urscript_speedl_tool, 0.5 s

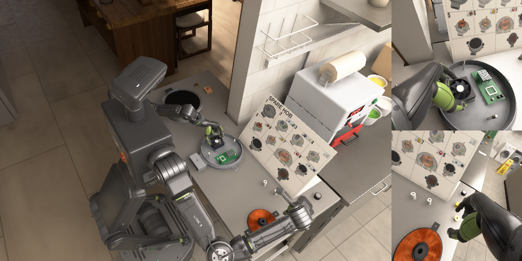R 412 1087 510, -15 97 21, 80 -1 60, 29, tips 15 16 124, 15 77 125, 6 44 74, -10 40 66, -21 39 59. L 132 1162 920, 29 82 -49, -86 -1 -52, 37, tips 15 -10 124, 15 -79 125, 6 -45 63, -10 -43 56, -22 -42 51. Base. Camera 1205, 2 76 65, 100 -2 0

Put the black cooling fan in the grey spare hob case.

speedl(in_tool([0.000, 0.000, 0.000, 0.00, 0.00, 0.00]), a=5) # right
rq_move(178) # right
set_thumb([0.000, 0.000, 0.000]) # right
set_index([0.000, 0.000, 0.000]) # right
set_middle([0.000, 0.000, 0.000]) # right
set_ring([0.000, 0.000, 0.000]) # right
set_little([0.000, 0.000, 0.000]) # right
speedl(in_tool([-0.008, -0.007, 0.008, 0.00, 0.01, 0.00]), a=5) # left
rq_move(197) # left
set_thumb([0.000, 0.000, 0.000]) # left
set_index([0.000, 0.000, 0.000]) # left
set_middle([0.000, 0.000, 0.000]) # left
set_ring([0.000, 0.000, 0.000]) # left
set_little([0.000, 0.000, 0.000]) # left
set_base([0.000, 0.000, 0.000])
